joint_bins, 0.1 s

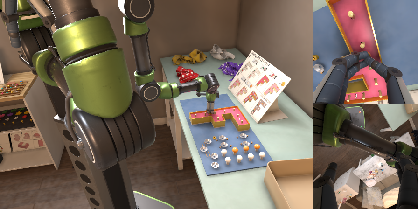R joints 29 79 128 20 115 -14, 233 -346 1599, 0 0 -100, 100 0 0, 126, tips 0 -75 146, 12 74 147, -12 74 147. L joints 47 -6 91 -32 -65 -119, 301 527 866, 1 -5 -100, -17 98 -5, 0, tips 0 5 142, 12 -3 144, -12 -1 145. Torso joints 791. Base. Camera 624 -626 1736, -42 71 -56, 89 45 -9

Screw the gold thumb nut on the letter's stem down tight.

128 128 128 128 128 128 255 128 128 128 128 128 128 128 128 128 133 125 130 152 140 85 0 128 127 128 128 130 128 128 129 128 128 128 128 128
